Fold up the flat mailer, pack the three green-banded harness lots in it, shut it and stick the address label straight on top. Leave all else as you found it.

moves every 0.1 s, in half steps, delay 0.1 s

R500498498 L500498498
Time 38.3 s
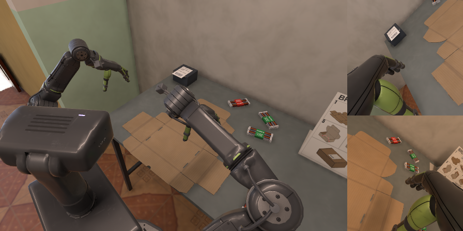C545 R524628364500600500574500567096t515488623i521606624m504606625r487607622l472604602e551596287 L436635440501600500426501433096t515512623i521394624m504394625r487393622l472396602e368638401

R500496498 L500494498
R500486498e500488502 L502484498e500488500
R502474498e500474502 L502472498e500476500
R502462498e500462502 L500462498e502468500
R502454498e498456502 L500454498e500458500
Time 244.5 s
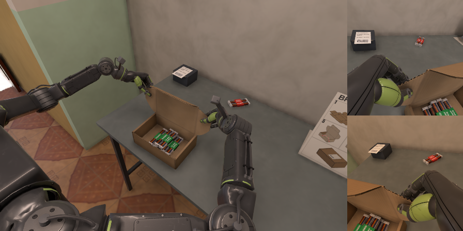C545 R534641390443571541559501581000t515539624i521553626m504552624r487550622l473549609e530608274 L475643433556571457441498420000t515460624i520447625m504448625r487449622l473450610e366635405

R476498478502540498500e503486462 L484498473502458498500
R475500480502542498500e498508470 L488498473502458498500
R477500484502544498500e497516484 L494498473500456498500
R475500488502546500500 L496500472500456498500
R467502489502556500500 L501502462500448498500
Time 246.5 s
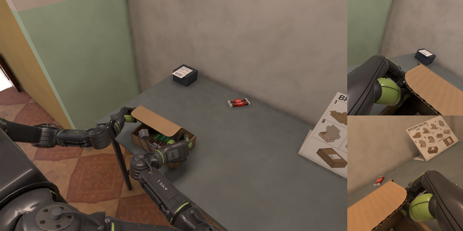C545 R511654374517544588597478492002t518543623i522563628m504556626r488547621l473548609e521635272 L466657406578544544538521410002t517457623i521437627m504443628r488451621l473450610e366662379

R484540497507488492500e484530475 L501538482508512497500
R488522503 L507520489
hold
L509508493496508502500
Lt501489496
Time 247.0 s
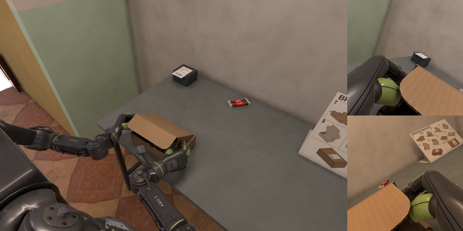C545 R510659372516538591596473494002t518543623i522563628m504556626r488547621l473548609e519638268 L465661405581538544536527411003t517457623i521437628m504443628r488451621l473450610e363663378

hold
Lt501491497i500514496m501509496
Lt500496499i500506499m500504499
L508506495t500501500i500499500m500499500r500499500l500499500
Lt499503500i499498500m500497500r500497500l500497500
L504504498t499499500i500502500m500501500r500499500l500499500
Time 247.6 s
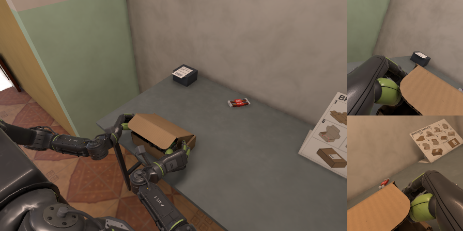C545 R510659372516538591596473494002t518542623i522563628m504556626r488547621l473548609e519638268 L465661404582538543535526410006t518458624i521434628m503441629r488451621l473450610e362663378

L502500500t499501499i500502499m500500499r500498500l500499500
L502498500t499502500i500501499m500498499r500497500l500498500
Rt500512496 L502496500t498512500i500497497m501490497r500488500l500484500
L502496498t498508500i500505497m501496497r500492501l500490500
L498494496t499511500i501500497m500494498r500487501l500490500
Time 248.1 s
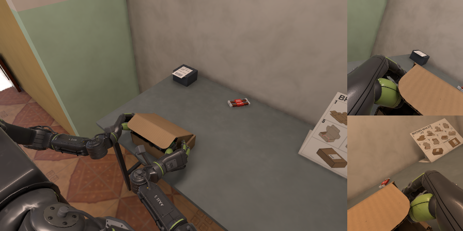C545 R509659372516538591596473495002t518542623i522563628m504556626r488547621l473548609e519639268 L465661404582539541534525409015t517463624i520430627m504437627r488445621l472444610e362662379

L495492490i501502498m500498500l500493499
L484492477i501501498m500498500l500493499
L471492462
L461496459i501504500e471502490
Rt499512495m500498499 L454498466e464498495
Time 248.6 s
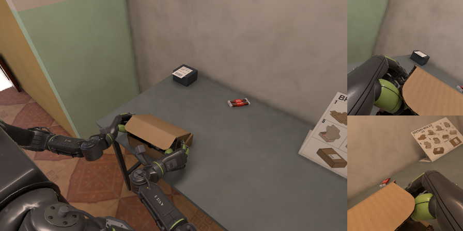C545 R509659372514538591596474496000t518543623i522561628m504554625r488547621l473548609e519638268 L460659398582539541533525409029t515474624i521428624m504432625r488432622l472430609e357663377

L444502492i500504500e446490504
Ri498485495 L434502517t500502501i500501501m500499500r500498500l500498500e429478514
L454482526500502504500i499499501
R506506498i499490497m500498499 L486454525498504506500t496496499i500497501m500497500r500497500l500497500
L524412522495512510500t497497499e537476545
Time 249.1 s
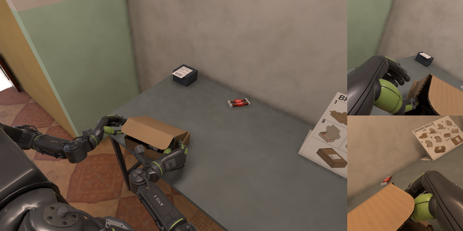C545 R508660373513538591597474497000t520541624i521556627m504552624r488547621l473548609e519638269 L448658398582540540532525409033t517479625i521432625m504431625r488430622l472428609e346660379

L546376526493516513500t499502500i500496500m500497500r500497500l500497500e573462566
L558360529492520519500e598446576
L562360527492524523500t501504500i500497500m500497500r500497500l500497500e609430575
Rt496513495m500499500 L559390519492526525500t501503500i500498500e593426561
L555430510494528528500t501503500i500498500m500497500r500497500l500497500
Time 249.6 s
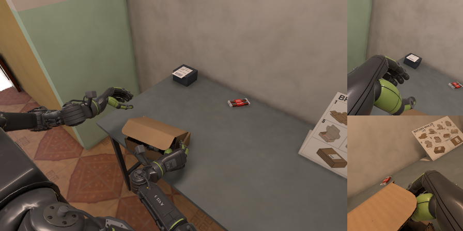C545 R508660373513539591597474497000t520542624i521557627m504552624r488547621l473548609e519638268 L461624406580556522512521403038t515479624i521427625m504427625r488426622l472424609e370644398

L560458499497536536500t500503500i500498500
L567474487500544546500t500503500i500497500m500497500r500497500l500497500
L576480478502550554500t500503500i500497500
L583484468501556560500t500503500i500497500m500497500r500497500l500497500
L581488460501556560500t500503500i500497500m500497500r500497500l500497500e594402501
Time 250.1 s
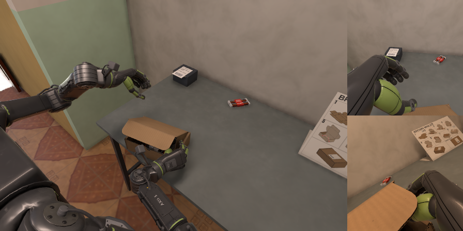C545 R508660373514539591597474497000t520542624i521557627m504552625r488547621l473548609e519638268 L479616402554584494467515407046t515484624i521423625m504423625r488422622l472420609e391624405

L576494454504554556500t500503500i500497500m500497500r500497500l500497500e583384496
Rt495514494 L559510442506550551500t500503500i500497500r500497500l500497500e565386491
L539532433509544545500t500503500i500497500m500497500r500497500l500497500e558422478
L518568423511536537500t500503500
L503596416514532529500i500498500m500498500r500498500l501498500
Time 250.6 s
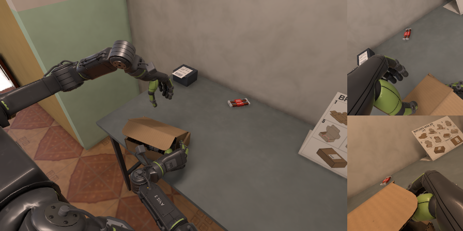C545 R508660373513538591597474497000t519542624i521557627m504552625r488547621l473548609e519638268 L493618389506599484429493430054t515487624i521419625m504419625r488418622l472416609e407602402

L493594439515522517500
L490574469510510507500m500499500
Rt495514494i500490497 L493556491506502498500
L494548496504500496500
L494538498505500492500
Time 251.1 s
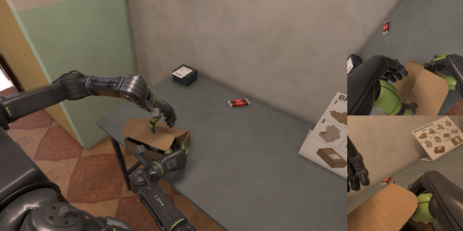C545 R508660373513539591597474497000t519542624i522558627m504552625r488547621l473548609e519638268 L492641376491599496419490442058t515489624i521417625m504417625r488416622l473414609e411611398

L494528498503500490500
L496514500501500492500
hold
hold
Rt495512495i499491497
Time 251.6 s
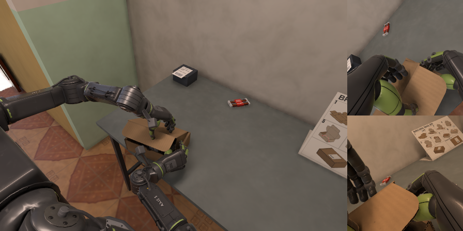C545 R508660372514538591596474497000t519542624i522558627m504552625r488547621l473548609e518639268 L492646376495600497419495442059t515491624i521417625m504417625r488416622l473414609e409615399

Rt498505498i500496499 Lt501499500
Rt500499500i500501500m500501500r500501500l500501500
Rt500497500i500503500m500503500r500503500l500503500
Ri500503500m500504500r500504500l500504500 Lt501498500
hold
R498496500t500497500i500503500m500503500r499505501l500503500
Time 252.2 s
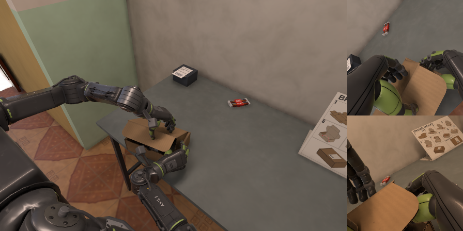C545 R509661372513539591597474497005t519538624i522561627m504555624r488549620l473552609e519638268 L492646376495600497419494442059t515491624i521417625m504417625r488416622l473414609e408615399

Rt498495500i499503499m500504500r500510501l500510500
R498492500t496494501i499501499m500504501r500510501
Rt495491501i499502499m500505501r500510501l500506500 L496502500t501497500
R498490500t496491500i500501499m500504501l500506500
R498490498t498490499i500503499m500505500r500505500l500507500
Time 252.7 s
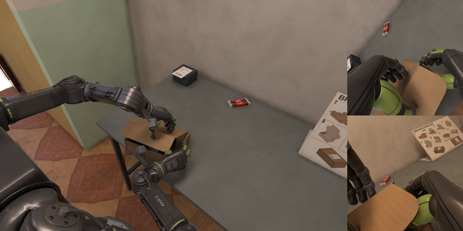C545 R509660372513539591596474497019t514528625i521563626m504562625r488562622l473562609e519638268 L492646376495600497419494442059t515490624i521417625m504417625r488416622l473414609e408615399

R498490498l500505500
R496490496t500493500i500504500m500505500r500505500l500505500
R496490494t501495500
R488488477t502497500 Lt502496501
R479488458 Lt502495501
